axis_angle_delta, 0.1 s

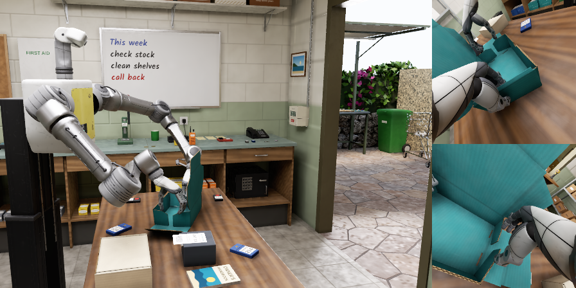R 470 5 86, -4 2 -100, 98 -19 -4, 66, tips 12 10 134, 25 92 135, 6 92 135, -11 93 132. L 512 254 43, 0 0 -100, 8 100 0, 15, tips 17 -41 132, 25 -72 135, 6 -73 134, -11 -73 131. Base. Camera 689 -1428 619, -2 98 -17, 100 2 0

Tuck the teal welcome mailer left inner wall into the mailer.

right position: -0.1 -0.1 -0.6; rotation: -0.19 0.98 0.02 1.3; gripper: 6.7; thumb: 0.0 -0.1 0.0; index: 0.1 0.2 0.0; middle: 0.0 0.0 0.0; ring: 0.0 0.0 0.0
left position: 0.0 -0.2 0.0; rotation: -0.90 0.42 0.07 0.1; gripper: 0.0; thumb: 0.1 -2.6 -1.2; index: -0.1 1.4 -0.5; middle: 0.0 0.5 -0.2; ring: 0.0 0.2 -0.1
base: 0.0 0.0 0.0
